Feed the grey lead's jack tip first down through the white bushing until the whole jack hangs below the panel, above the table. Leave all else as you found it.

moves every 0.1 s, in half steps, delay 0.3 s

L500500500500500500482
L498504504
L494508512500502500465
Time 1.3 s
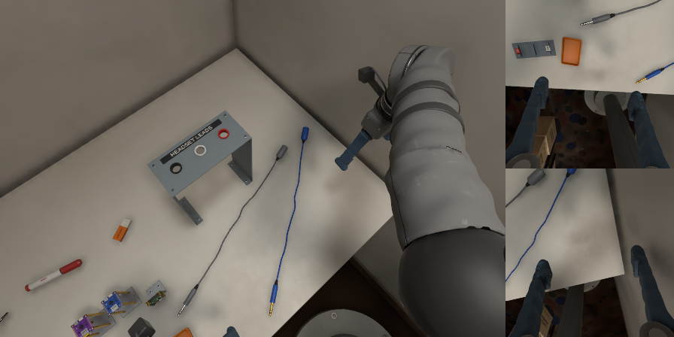C567 R567655327500600500583500556124e544565251 L478659221500600500583500556124e482607139

L487516527500512500500
L480526541500526502463
L474536553500546504500
L469544563500566506480
L467548569500580508500
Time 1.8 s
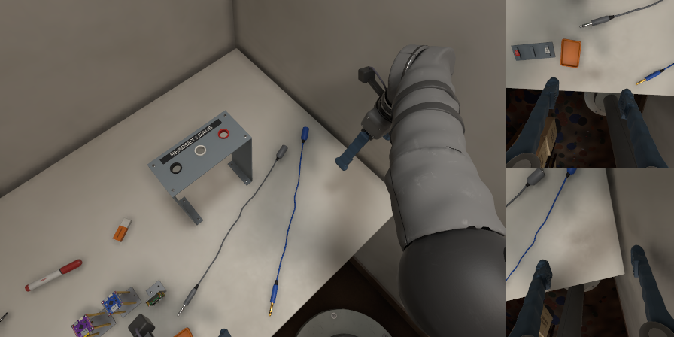C567 R567655327500600500583500556124e544565251 L477660223500600500584500555089e483607140

L465550571500588508481
L465554571500592510500
L465558569502592510500
L469566565502590510500
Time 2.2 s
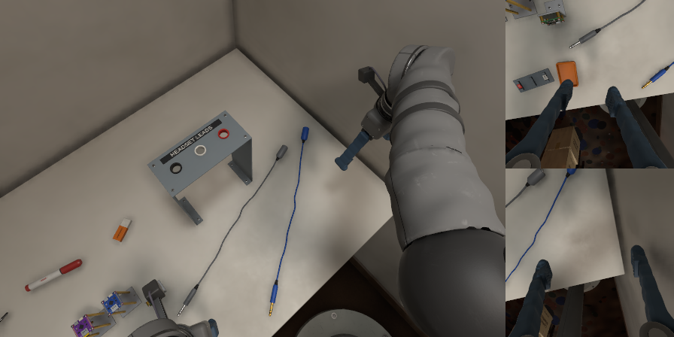C567 R567655327500600500583500556124e544565251 L472666232499600500596501527053e487613150

L470574559502586510500
L476578547502570508500
L481578535502548508500
L487568523
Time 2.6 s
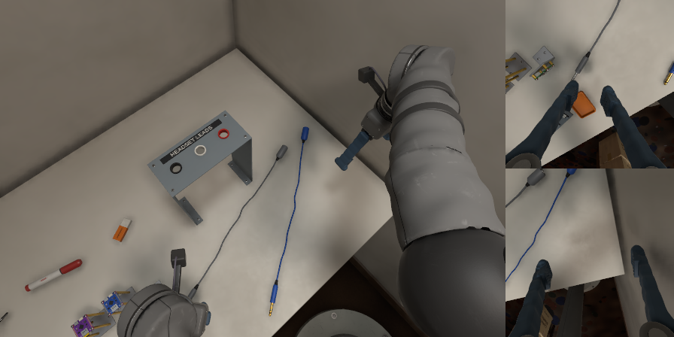C567 R567655327500600500583500556124e544565251 L467675243496600502598505479036e495617162

L493554514
L494534508
L496520504500502502500
L498508502
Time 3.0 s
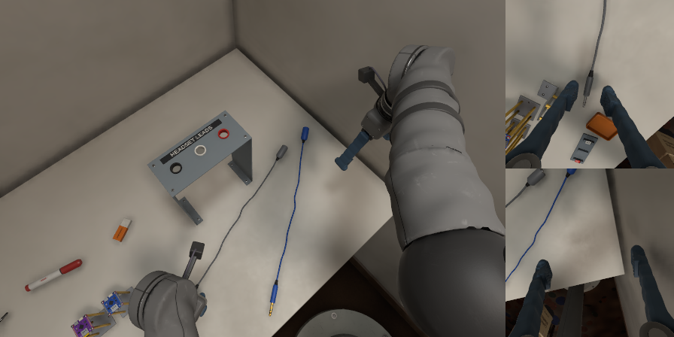C567 R567655327500600500583500556124e544565251 L464687249494600504586507450036e502620170

hold
L500500500
hold
L500500500500500500490
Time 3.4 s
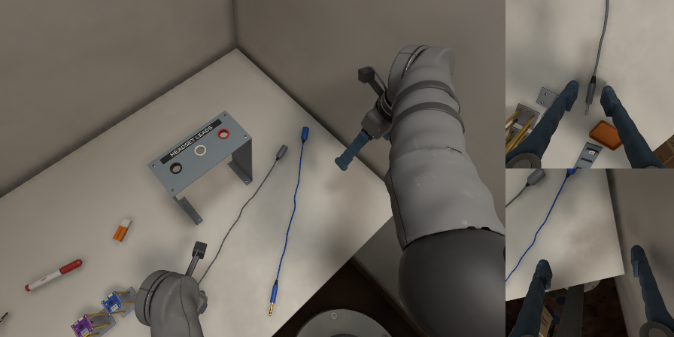C567 R567655327500600500583500556124e544565251 L463691250493600504585508448036e504621172

L502506500
L502514500
L502524500
L502530500500498500500
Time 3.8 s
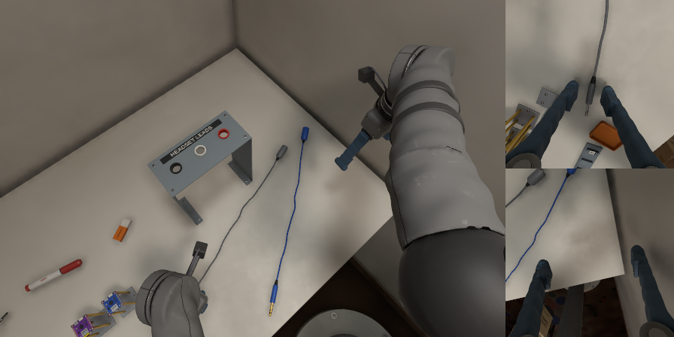C567 R567655327500600500583500556124e544565251 L463691250493600504585509448036e504621172

L502530500
L500524500
L500516500
hold
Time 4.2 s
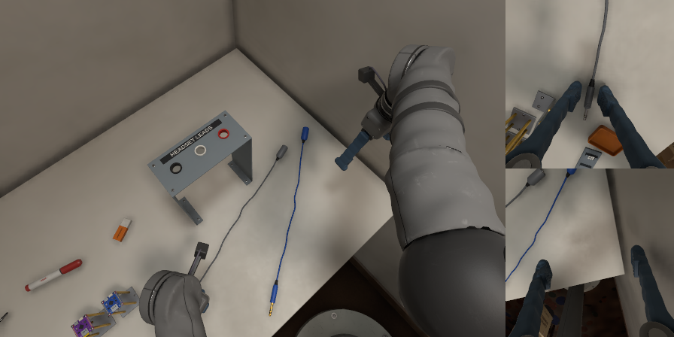C567 R567655327500600500583500556124e544565251 L464695250493600504585508449026e505622173

L500504500
L500504500502500500474
hold
hold
L500504500500500500500
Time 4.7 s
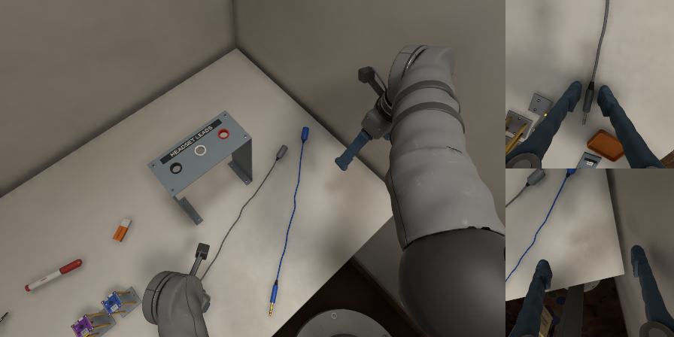C567 R567655327500600500583500556124e544565251 L464697250493600504586509449026e506623173

hold
hold
hold
hold
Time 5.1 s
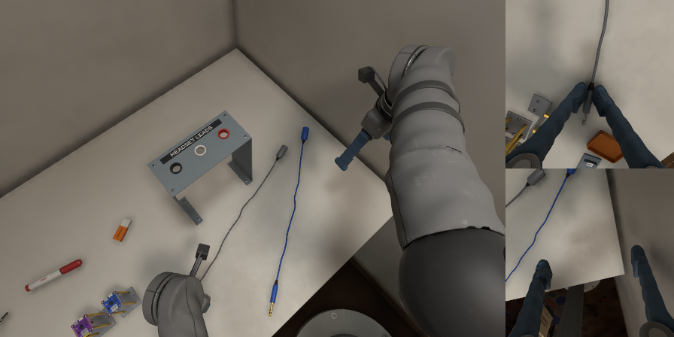C567 R567655327500600500583500556124e544565251 L464697250493600505585509449011e505623173

L500490500
L500478500
L500454500
L502434502
L504408510506498500500
L509390518516494497500
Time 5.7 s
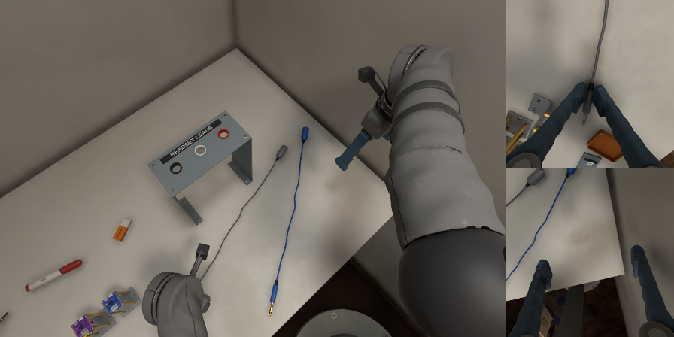C567 R567655327500600500583500556124e544565251 L464696250493600505586509449010e505623172

L515382529532486497500e450488440
L522384539548480494500
L528390549560474494500
L532398557566472491500
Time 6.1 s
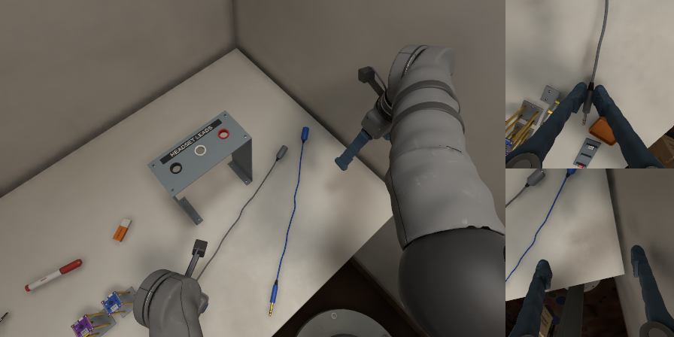C567 R567656327500600500583500556124e544565251 L464684251492599508586511450010e501620169

L535404563568472491500
L537410565570472491500
L537410567570472493500
L537410567570470493500
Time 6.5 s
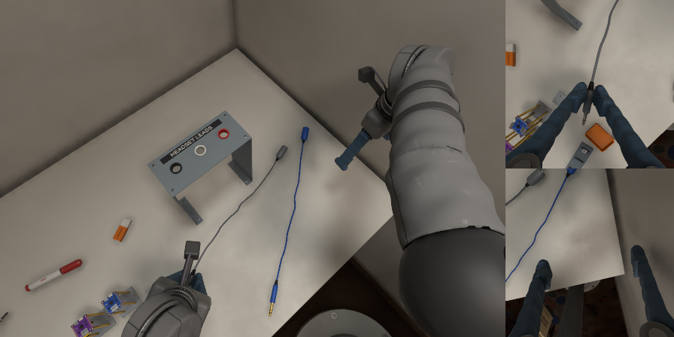C567 R567655327500600500583500556124e544565251 L468666258492594534592520466010e494622157

L537408569570470493500
L537410567572470495500
L537408567572470495500
L537408565572470495500
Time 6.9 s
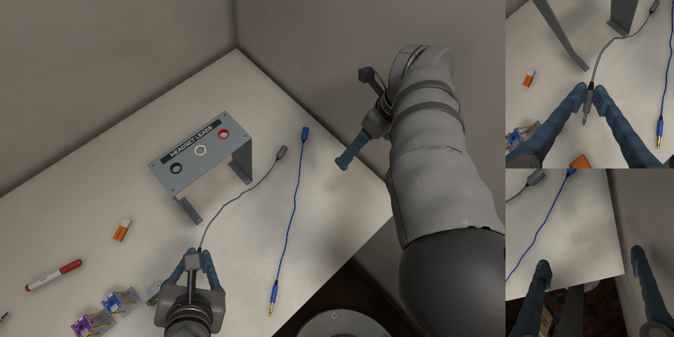C567 R567655327500600500583500556124e544565251 L474652269488576564596525489010e493630149

L537406565572470495500
L537408565572470495500
L533406569570470495500
L529404575566472495500
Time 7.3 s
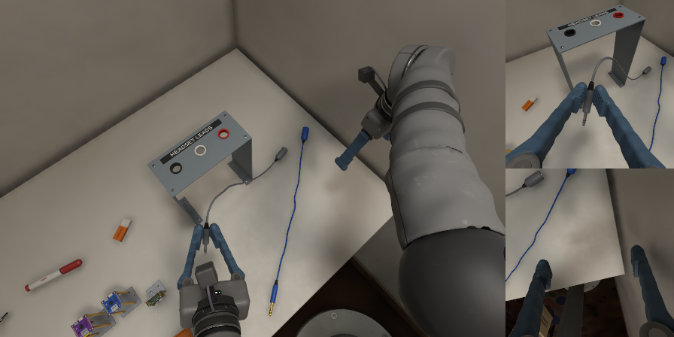C567 R567655327500600500583500556124e544565251 L479638279478548585597520514010e499641148

L512410590554476498500
L494422602540482498500e574478603
L474446607524488499500e530440591
L458468602e501420576
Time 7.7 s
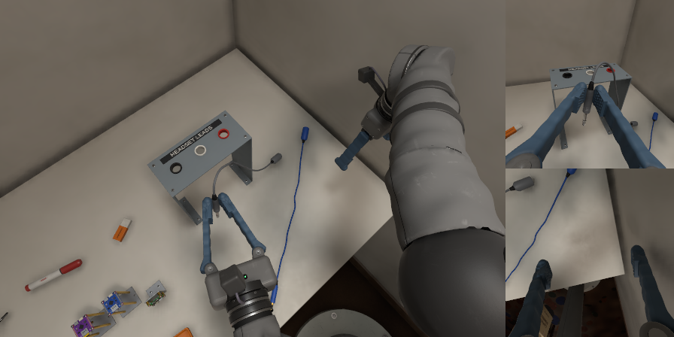C567 R567655327500600500583500556124e544565251 L485623290465516592594508534010e513653157

L451486586e482414559
L451496572e478418545
L458502554e481432535
L468504539
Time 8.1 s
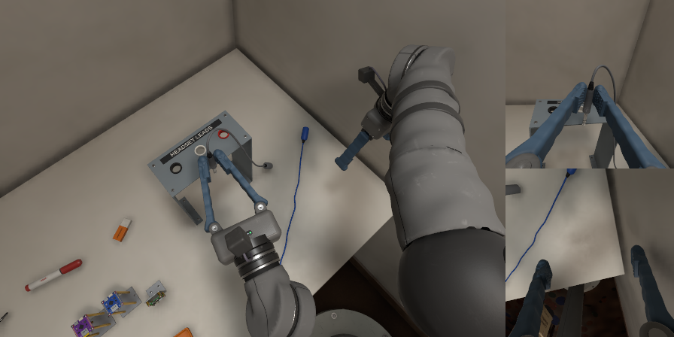C567 R567655327500600500583500556124e544565251 L482612305458500591591499542010e521647171

L481504523
L490502512
hold
hold
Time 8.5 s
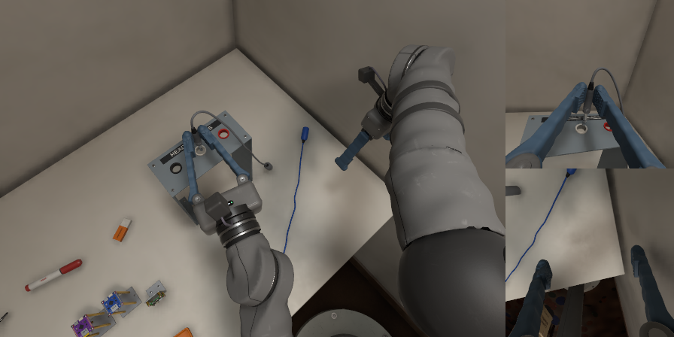C567 R567655327500600500583500556124e544565251 L475612315458500591591499542010e518636177

hold
hold
L510508504495506514500
L520518509489512528500
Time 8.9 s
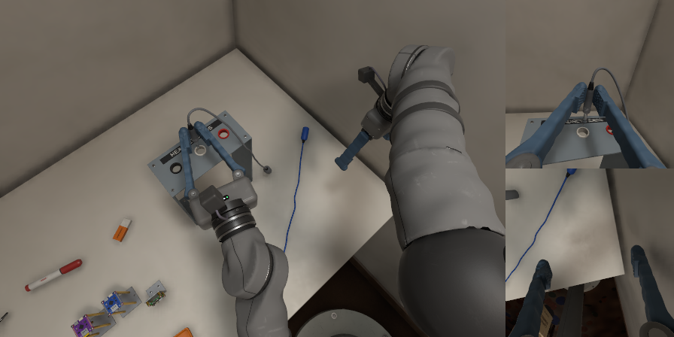C567 R567655327500600500583500556124e544565251 L474612317458500591591499542010e518634179

L526528511484516543500
L530536511480520547500
L526542509480520549500
L520542505480522549500
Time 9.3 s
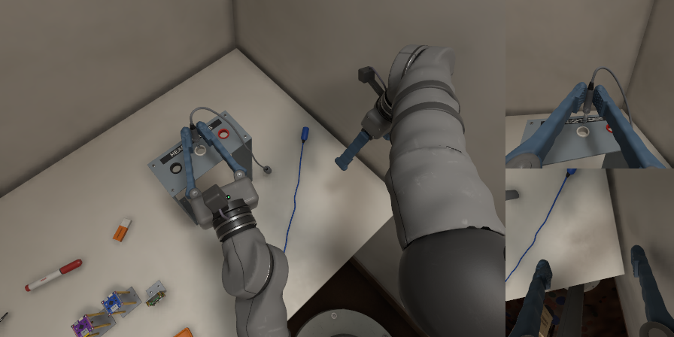C567 R567655327500600500583500556124e544565251 L475613317459500591591506541010e517633178

L514540503480520547500
L510534500482518545500
L506526500485514535500
L502520498489510524500
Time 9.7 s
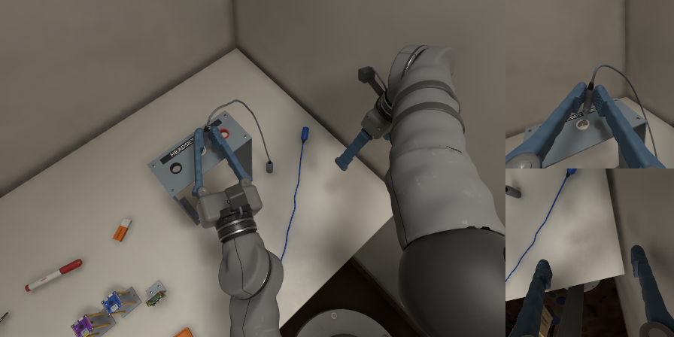C567 R567655327500600500583500556124e544565251 L480619319469500595590533529010e512630175

L500512500
L500508500496504506514
hold
hold
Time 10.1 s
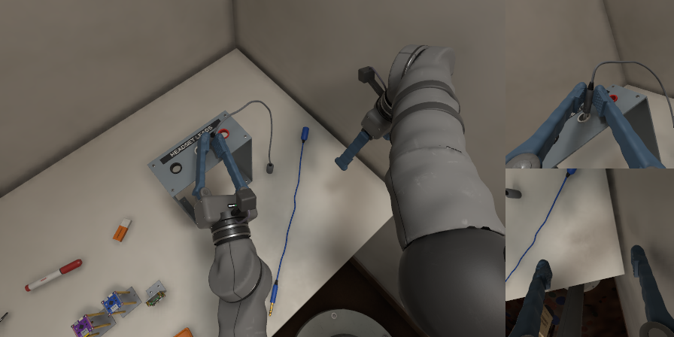C567 R567655327500600500583500556124e544565251 L481623319477502597582553519010e507626173

hold
hold
hold
hold
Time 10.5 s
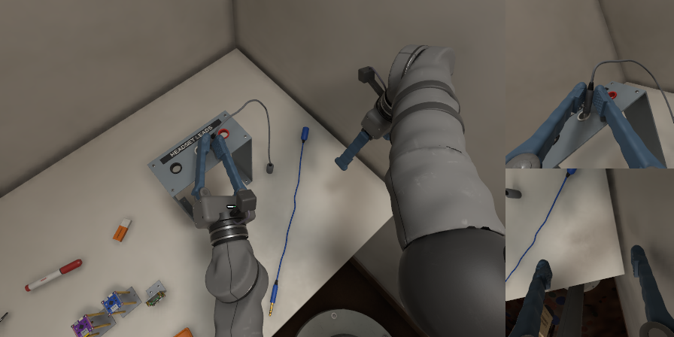C567 R567655327500600500583500556124e544565251 L481624319478503598581556516017e506624172

hold
hold
hold
hold
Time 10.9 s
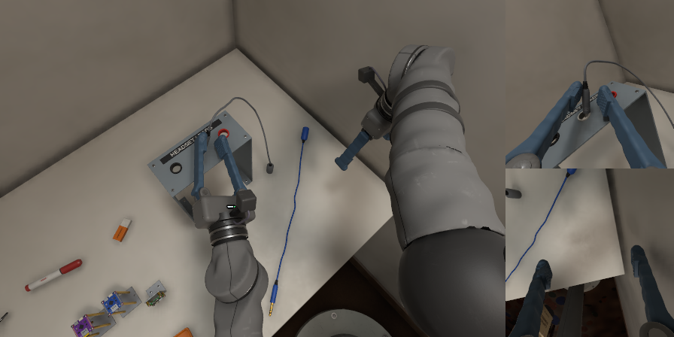C567 R567655327500600500583500556124e544565251 L481624319478503598581556516024e506624172

hold
hold
hold
hold
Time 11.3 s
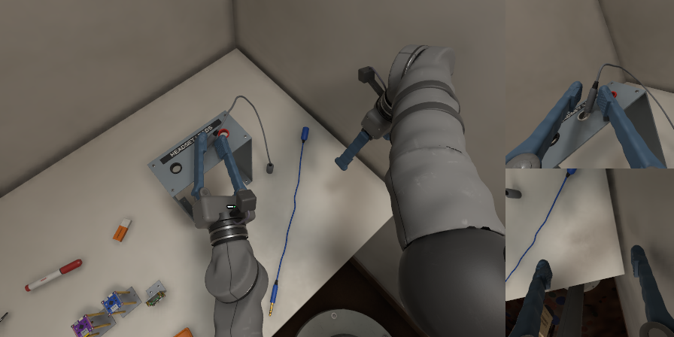C567 R567655327500600500583500556124e544565251 L481624319478503598581556516024e506624172

hold
R490500492500500500486 L504500490
R475500483498502504471 L505498478
R443498470495510518500 L510498456
R412494462491520534462 L515496435
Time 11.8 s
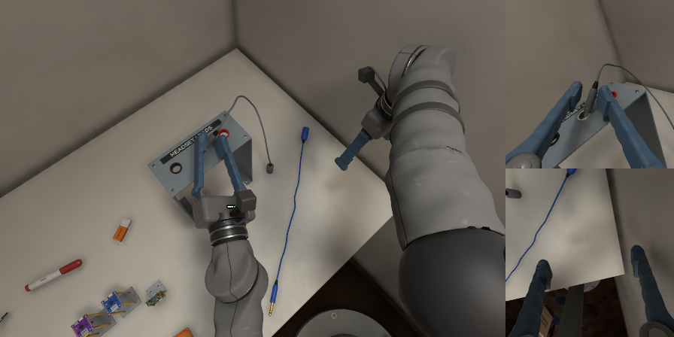C567 R567655327500600500583500556124e544565251 L481624319478503598581556516024e506624172

R392488460486528549500e512466494 L521494415
R382480461484532557486e516460499 L524492397
R385474469482534559500e518460505 L527488387
R385466475482534561485e518464505 L529486383e453524390
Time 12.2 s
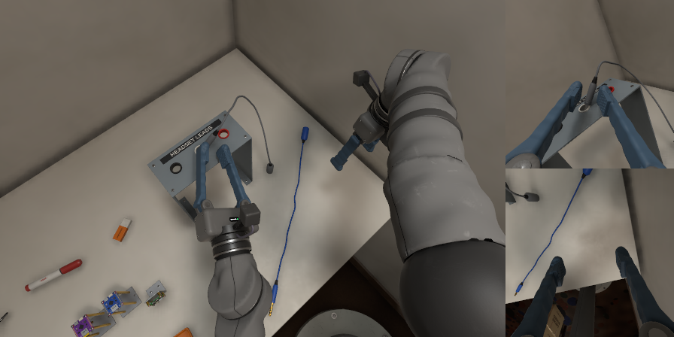C567 R557655323489599498586510551081e544564248 L482624312478503598581556517024e502627167

R387458481482534561500e518466505 L529484381
R391450484484534561485 L529484383
R398444490484534561500 L528486393
R402440494484534561500 L524488407
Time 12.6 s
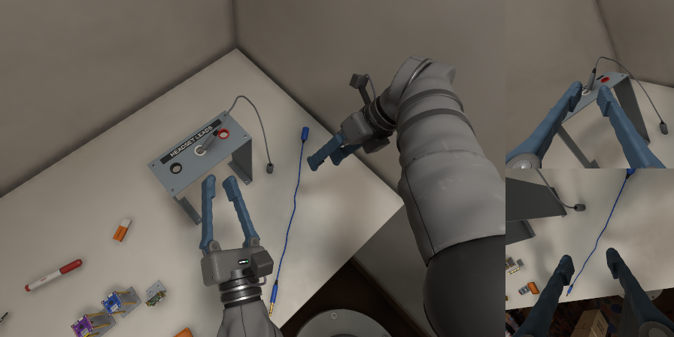C567 R539651318459591494585541532052e546558248 L486622294478503598581556517024e495633151

R408436504482534561500 L517490429
R414432512482534561500e512484510 L512494449
R421430521482534561500e513486513 L507494470
R425426531484534561500e511490516
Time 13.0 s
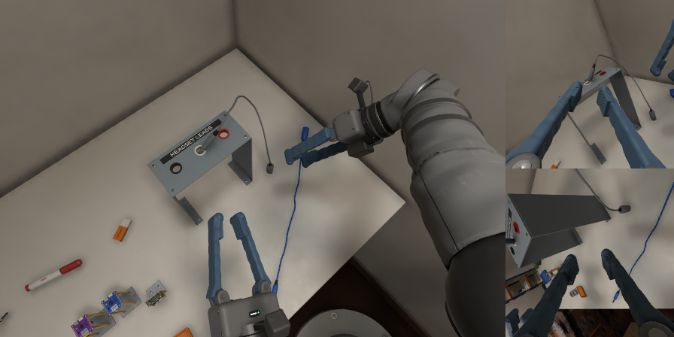C567 R523643316431572498571569513037e548554248 L491620278478503598581556517024e490635135

R434422539484534561500
R440422544484534561500
R444424546484534557500
R444434546486530553500
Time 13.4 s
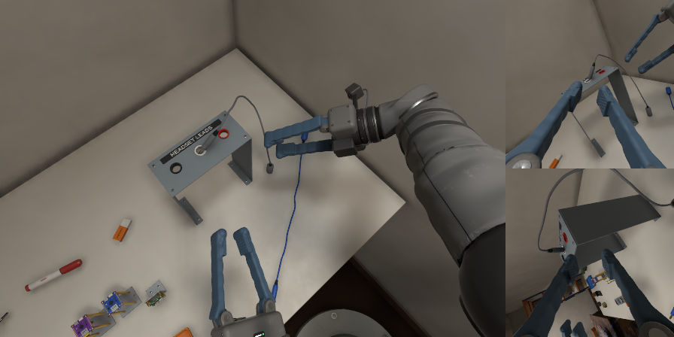C567 R510632320412547507546588495037e550552250 L492619273478503598581556516024e489636129

R450456538491522536500
R459478526
R472492511
hold
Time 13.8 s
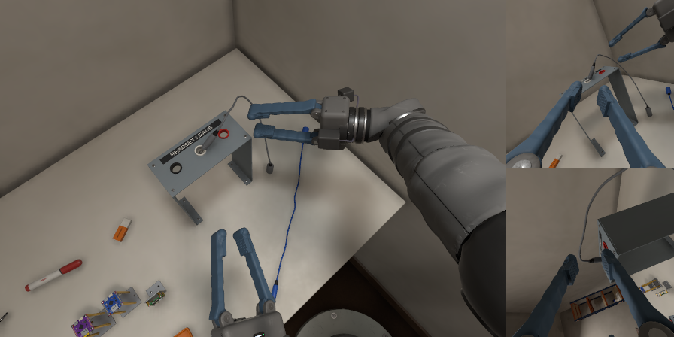C567 R501620327404519520516597482037e550552252 L492619272478503598581556516024e489636129

hold
hold
hold
R494502502
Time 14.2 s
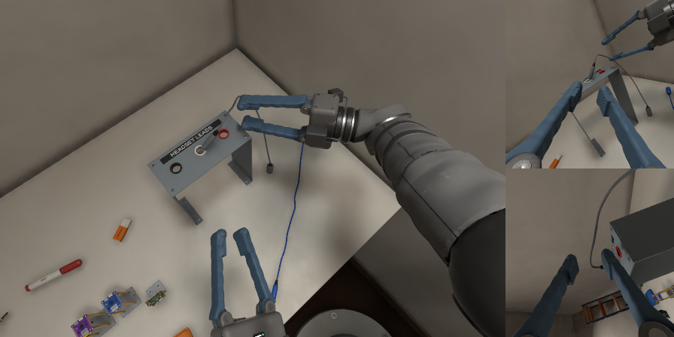C567 R496618329404514524509598480037e549554252 L492619273478503598581556516024e489636129

R488502504
R476504507e488520494
R466506509e479532487
R460508510e477536487
R458506510
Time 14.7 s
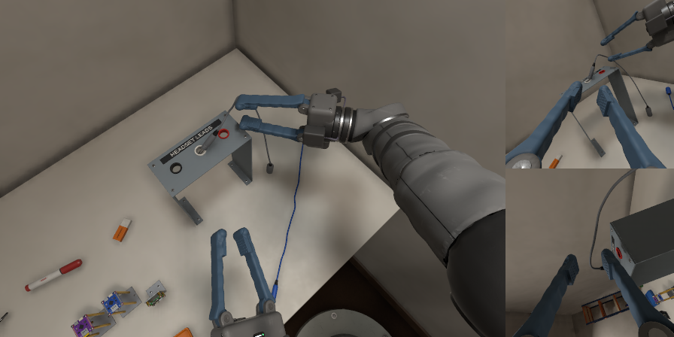C567 R495618330404514524509598480037e549554252 L492619273478503598581556516024e489636129

R464506507
R472502507
R482502505
hold
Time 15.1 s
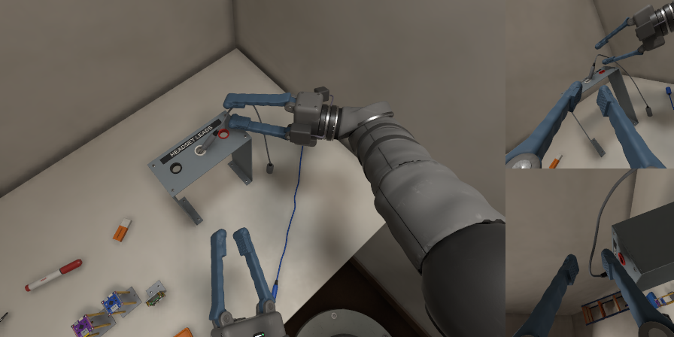C567 R489619331404514524510598480037e546559250 L492619273478503598581556516024e489636129

hold
R498500500500500500462
hold
hold
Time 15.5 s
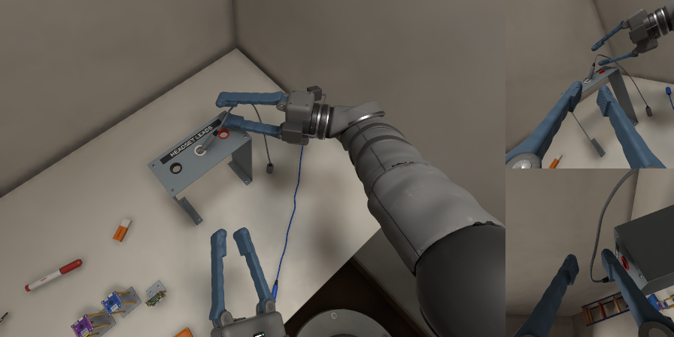C567 R486620332404514524509598480037e546560250 L492619273478503598581556516024e489636129

hold
hold
hold
hold
hold
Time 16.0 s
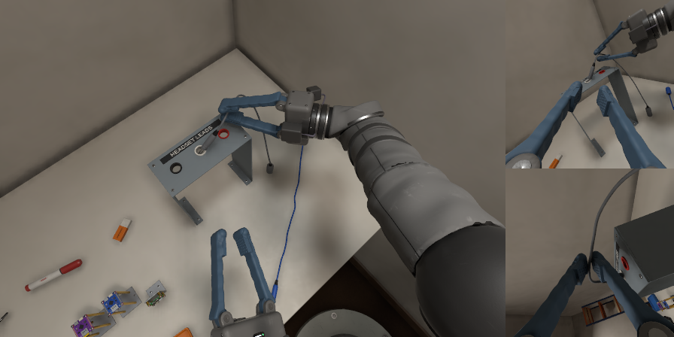C567 R486620332404514524509598480000e546560250 L492619273478503598581556516024e489636129

hold
R498494496502498500500
R496486494508498500500
R492476490520494497500
R490472490532490497500
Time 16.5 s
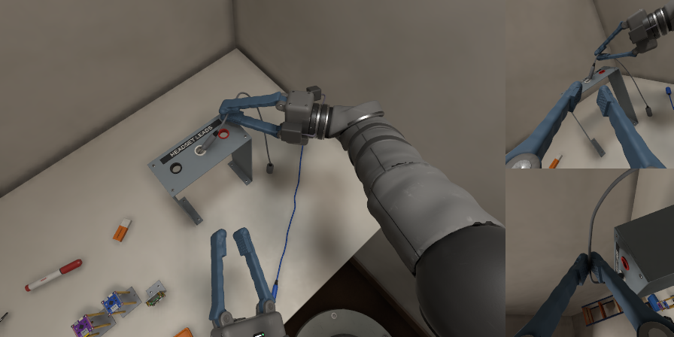C567 R486620332404514524509598480000e546560250 L492619273478503598581556516024e489636129

R490472488540488494500
R490476490544486494500
R490478488546486496500
R488478489546486496500
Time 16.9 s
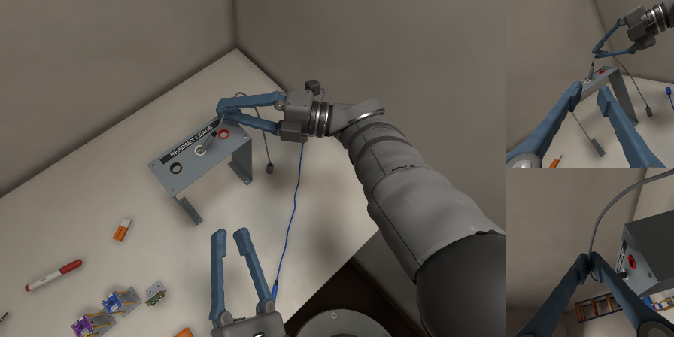C567 R485616331403513522511599491000e545560248 L492619273478503598581556516024e489636129

R488480489546486496500
R487478487546486494500
R487482487546486494500
R487480487546486496500
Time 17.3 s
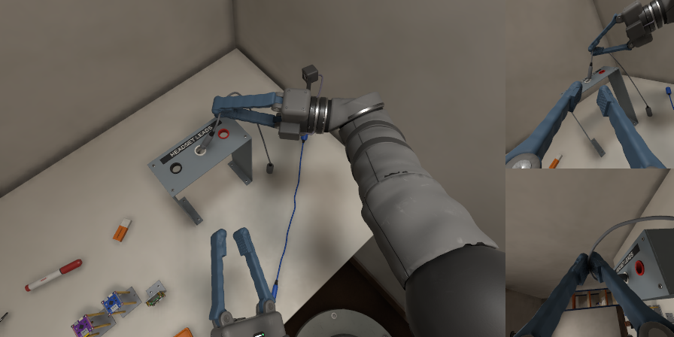C567 R483613329402511518514598517000e544562246 L492619273478503598581556516024e489636129

R485482487546486496500
R485484485546486496500
R485486485546486494500
R485486483546486494500
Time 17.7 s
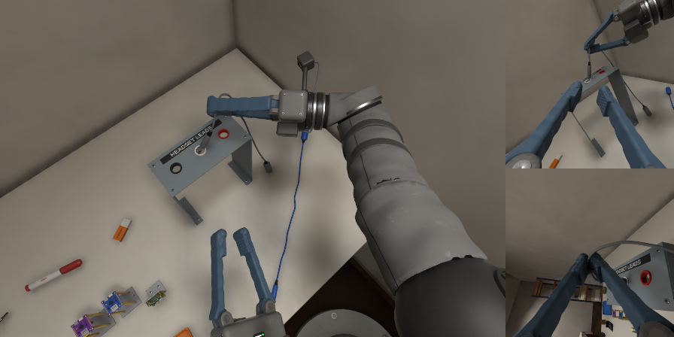C567 R481610327401510513515590542000e542564245 L492619273478503598581556516024e489636129

R485486485546486494500
R483488483546486496500
R483488483546486496500
R481490481546486496500
